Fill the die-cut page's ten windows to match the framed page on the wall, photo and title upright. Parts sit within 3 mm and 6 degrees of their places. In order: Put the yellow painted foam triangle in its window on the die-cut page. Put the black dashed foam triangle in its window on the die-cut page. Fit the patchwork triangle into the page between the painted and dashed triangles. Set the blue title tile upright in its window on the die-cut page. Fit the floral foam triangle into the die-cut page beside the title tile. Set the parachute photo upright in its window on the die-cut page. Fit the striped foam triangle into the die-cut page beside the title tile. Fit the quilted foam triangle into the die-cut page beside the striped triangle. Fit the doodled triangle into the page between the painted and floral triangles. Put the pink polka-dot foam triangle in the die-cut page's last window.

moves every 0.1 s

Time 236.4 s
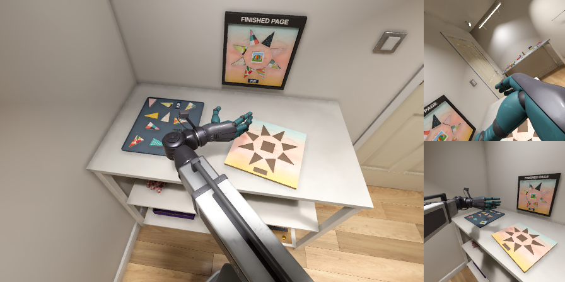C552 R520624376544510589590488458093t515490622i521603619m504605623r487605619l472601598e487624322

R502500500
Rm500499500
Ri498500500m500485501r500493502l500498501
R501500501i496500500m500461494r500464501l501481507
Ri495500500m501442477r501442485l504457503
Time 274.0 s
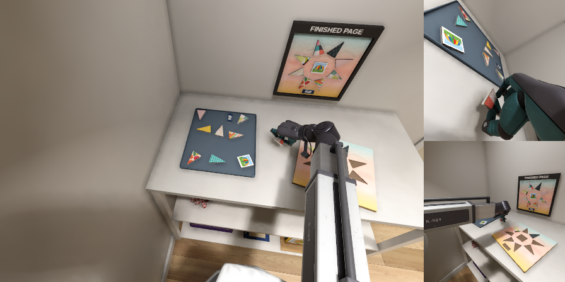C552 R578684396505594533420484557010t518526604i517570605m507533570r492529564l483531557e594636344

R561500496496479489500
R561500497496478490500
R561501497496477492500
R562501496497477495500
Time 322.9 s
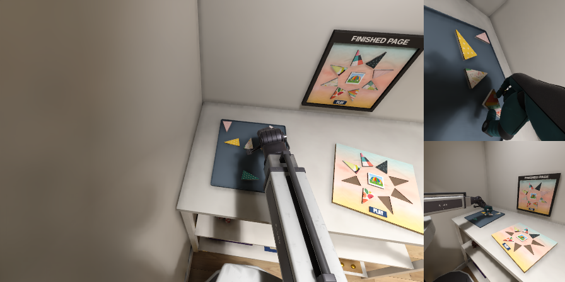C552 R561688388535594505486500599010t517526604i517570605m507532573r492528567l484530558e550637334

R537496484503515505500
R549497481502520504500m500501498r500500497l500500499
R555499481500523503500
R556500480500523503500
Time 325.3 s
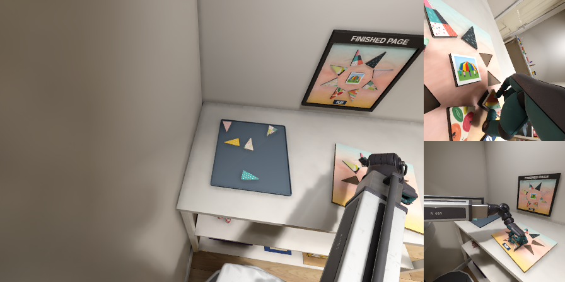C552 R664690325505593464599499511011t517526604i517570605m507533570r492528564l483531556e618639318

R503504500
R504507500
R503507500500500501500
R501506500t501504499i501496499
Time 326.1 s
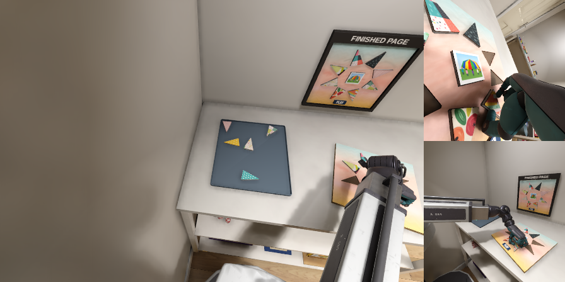C552 R665693325504593464599500511012t518525604i517571605m507533570r492528565l483531556e620641317

Rt500499500i500501500r500500499
Rt499497501i499503500
hold
Ri500502500m500501507r500500503l500499504
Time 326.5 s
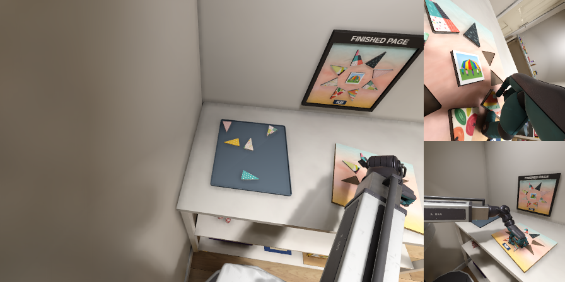C552 R665693325504593464599500511015t517523605i517573605m507533570r492528565l483531556e620641317

Rt500499500m500502509r499502509l499500508
Rm500502509l500500507
R498500496m499502508r499501505l500502509
R496500493m499502507r500501503
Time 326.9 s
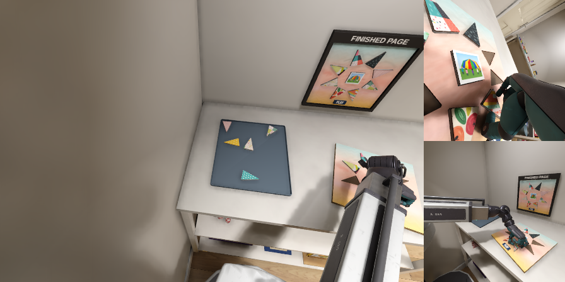C552 R664693324504593464599500511018t517522605i517575605m507535581r491530573l483530564e619641317

R496500496m500501506r500501503l500501505
R497500501m500501503r500501503
R497501503m500501502l500501502
R497501503l500501502
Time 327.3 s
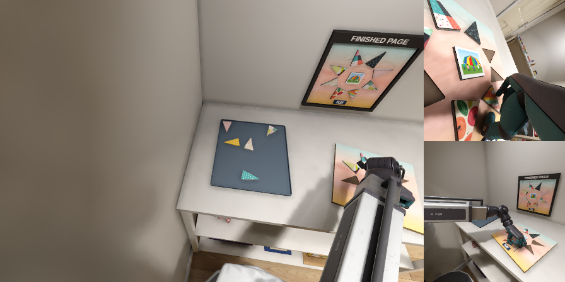C552 R662693323504593464599500511019t517521605i517575605m506536586r491531578l482531569e617641316

Rl500501502
R500499501
R502497500
R502494498
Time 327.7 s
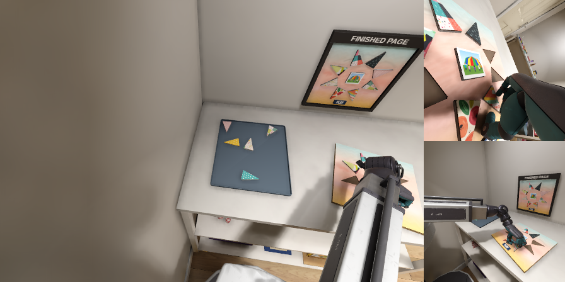C552 R662693324504593464599500511020t517521605i517575605m506537587r491531578l482532570e617641316

R499490494
R496488492
R497492495
hold
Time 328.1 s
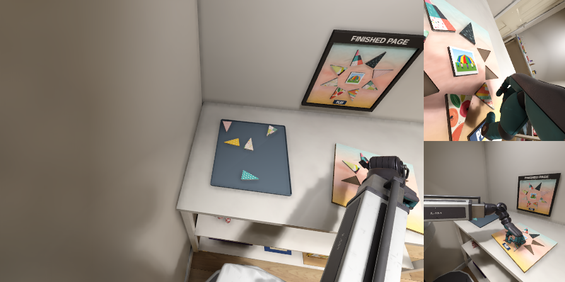C552 R661688321504593464599500511019t517521605i517575605m506537587r491531578l482532570e616637314

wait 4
R500500501
hold
hold
hold
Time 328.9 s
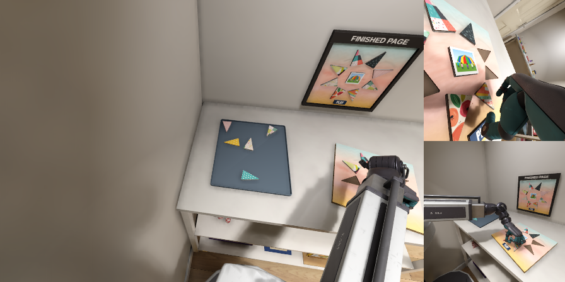C552 R661688321504593464599500511019t517521605i517575605m506537587r491531578l482532570e616637314

R490492510507502497500t499497501i499502500
R479486521515503494500
R472490530520504494500
R467497536522505494500i500501500
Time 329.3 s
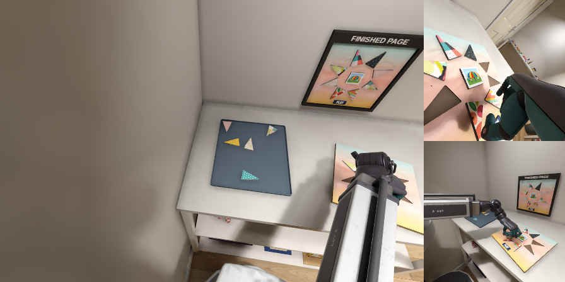C552 R651684332511599487599490505023t516519606i516577605m506537587r491531578l482532570e607634314

R463500540521506495500
R460501541519507497500
R459501541517507499500
R458501540514507501500
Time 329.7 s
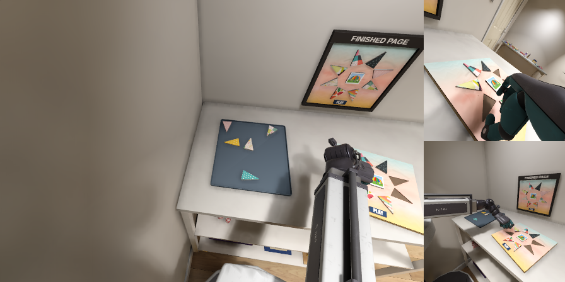C552 R636684349515598510599485493023t516519606i516577605m506537587r491531578l482532570e590636320

R458501540512507502500
R458501540510507503500
R459500540509507504500
R459500542509507505500
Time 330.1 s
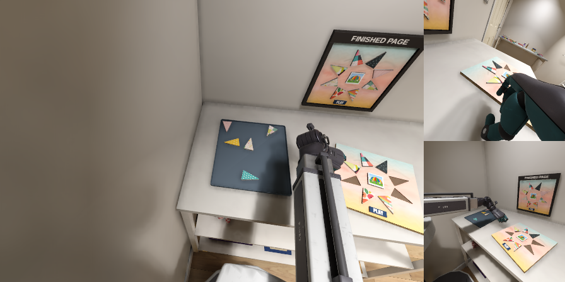C552 R614684369514596526597492478023t516519606i516577605m506537587r491531578l482532570e575637333

R459501542507507505500
R459501541504507505500
R459500542502507505500
R459500543501507505500
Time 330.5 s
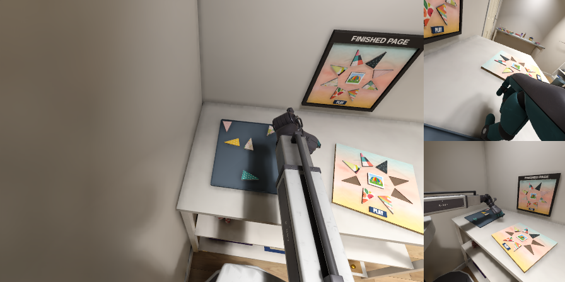C552 R598684385511595530595499468023t516519606i516577605m506537587r491531578l482532570e562636351

R459500542501508504500
R459500542500508501500
R459500542501508499500
R461501540503507498500
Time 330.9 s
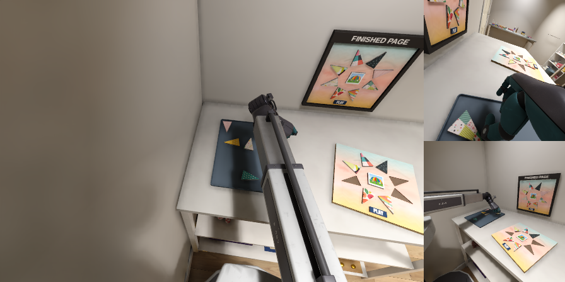C552 R577684406514594530589501455023t516519606i516577605m506537587r491531578l482532570e546636373

R469509531504506497500
R479517521504504498500
R490513511503502499500
hold
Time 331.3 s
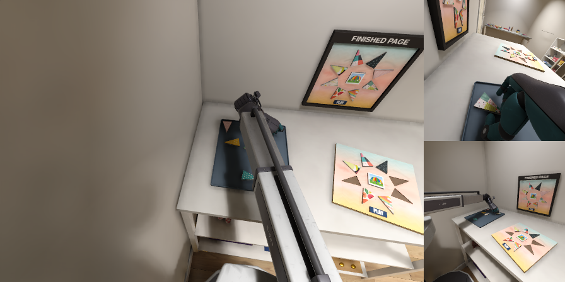C552 R569689414519592533587500450023t516519606i516577605m506537587r491531578l482532570e535641383

hold
hold
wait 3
R502499500
hold
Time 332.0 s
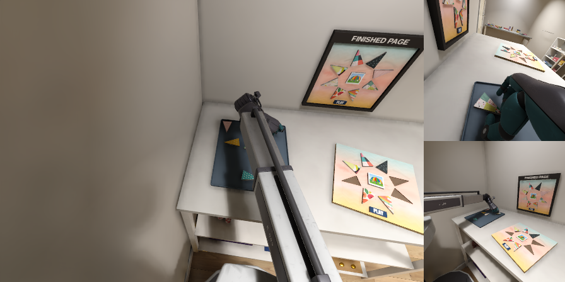C552 R569689414519592534587500450023t516519606i516577605m506537587r491531578l482532570e536641383

hold
hold
R509507505500498500500
R515514510499497500500
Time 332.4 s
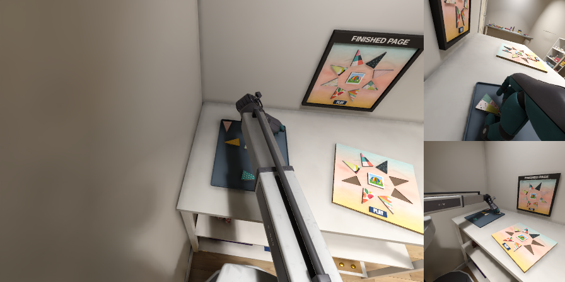C552 R572691415519592534588500452023t516519606i516577605m506537587r491531578l482532570e537642384

R511515508499498500500
R504512503t500501499i500498500
R501509500t501504498i501495500
R500506500t501504498
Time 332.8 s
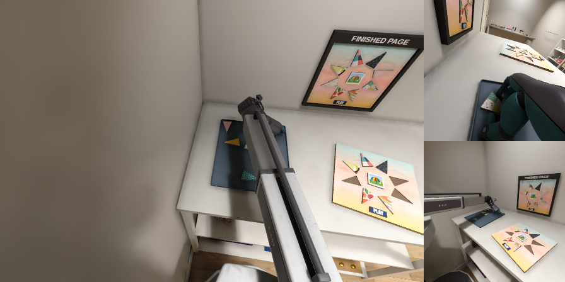C552 R573696417518592533588500453020t517521605i517574605m506537587r491531578l482532570e539647386

R501504500t500504499i500495500
Rt500505499i500495500
Rt500505500
Ri500495500
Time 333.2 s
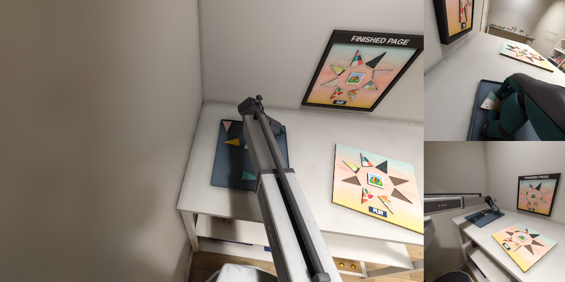C552 R573696417519592533588499453014t517525604i517571605m506537587r491531578l482532570e539647386

Rt500499500i500499500
R500502501t500501499i501497499m500499498r500500497l500500499
R500501501t500504499i501495498m500498496r500499496l501499496
R501499501m500498496r500499496
R501496500t500505499i501494499m500498496r500499496l502499496
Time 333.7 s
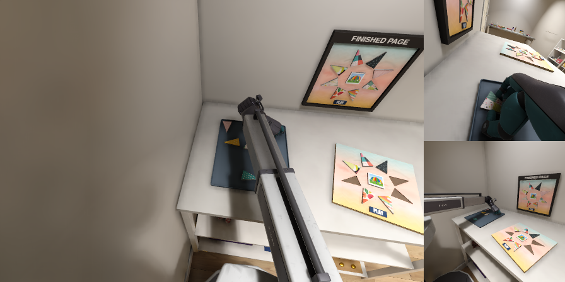C552 R573696417518593533588499453013t518525604i518570605m506535584r491531576l482532567e539647386

R501493500t500504498i500496499m500498496r500499496l501500496
R501486500t500502499i500498500m500499496r500499496l501499496
R501481500m500499496r500499496l500500498
R501486500r500500497
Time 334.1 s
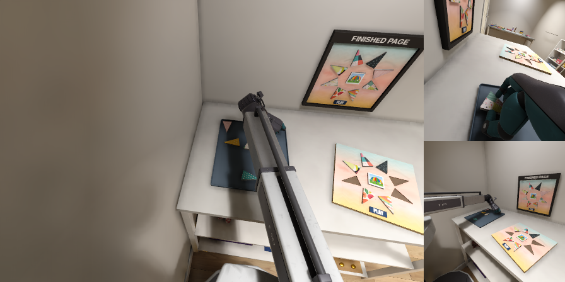C552 R573691417518593533588500453012t518525604i517570605m506533579r492529572l483531562e539642386

Rl500501501
R501500500
hold
R503499498500499501500
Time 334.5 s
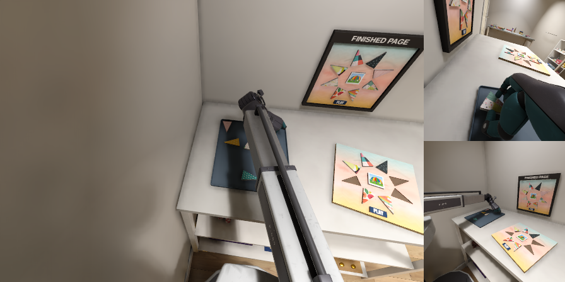C552 R573689417518593533588500453012t518525604i517570605m506533577r492530570l483531562e539641386

R516492488500494502500
R531486477499489502500
R542489468498485501500
R548496463497483499500
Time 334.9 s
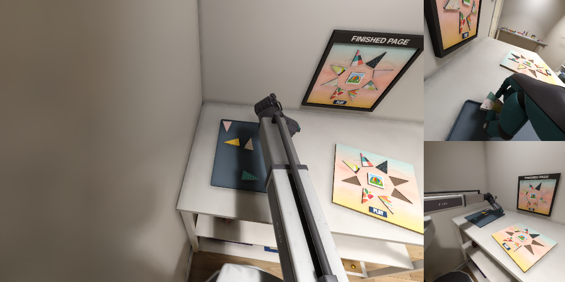C552 R587685406510594534595501470012t518525604i517570605m506533577r492530570l483531562e551637372

R551500461497483496500
R551500461497484493500t499503499i500496499r500500498
R551500461496484492500m500500499r500500497l501500500
R550501462496484491500t500504498i501495498m501500497r500500496l501500499
